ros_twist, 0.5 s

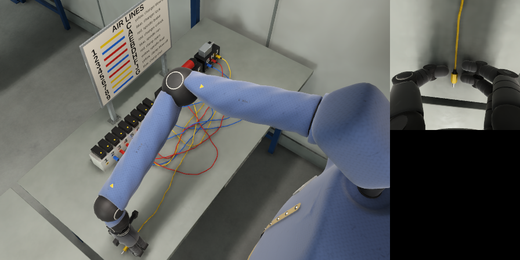R 572 276 855, 0 1 -100, -99 -15 0, 23, tips 0 -24 159, 15 22 160, -15 22 160. Base. Camera 125 410 2230, 36 -42 -83, -76 -65 0

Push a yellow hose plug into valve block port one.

twist: {linear: {x: -0.001, y: 0.000, z: -0.001}, angular: {x: 0.00, y: 0.00, z: 0.00}}
gripper: {position: 0.012}
thumb: {thumb_x: 0.000, thumb_y: 0.012, thumb_z: 0.000}
index: {index_x: 0.000, index_y: -0.010, index_z: 0.001}
middle: {middle_x: 0.000, middle_y: -0.013, middle_z: 0.000}
cmd_vel: {linear: {x: 0.000, y: 0.000}, angular: {z: 0.000}}
